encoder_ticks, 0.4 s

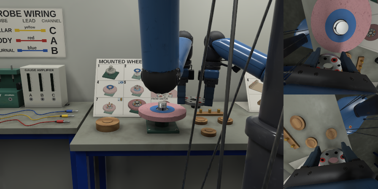R joints -27 -7 118 2 -111 -39, 353 -73 138, 0 3 -100, -91 41 1, 67. L joints -31 3 108 2 -111 -82, 393 19 139, -2 -3 -100, 92 -40 0, 65. Torso joints 828. Base. Camera -420 346 379, 95 -19 -25, -20 -98 1
1745,1973,3396,2066,786,1606,67,1697,2087,3274,2072,785,1115,65,828,0,0,2048

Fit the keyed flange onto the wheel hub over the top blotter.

1648,2080,3292,2062,806,1900,65,1818,2130,3229,2084,777,799,63,828,0,0,2048
